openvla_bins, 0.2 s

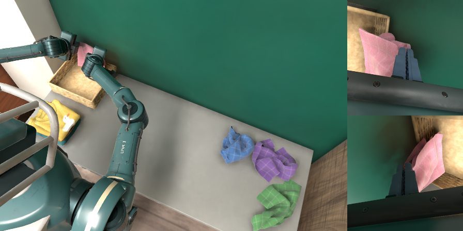R -321 -260 1250, -8 -38 92, -39 86 32, 3. L -429 -313 1253, 10 -30 95, 36 -88 -32, 2. Base. Camera 1911, 5 -48 -88

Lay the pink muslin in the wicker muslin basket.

122 142 132 116 126 127 5 123 143 133 117 125 129 0 128 128 128
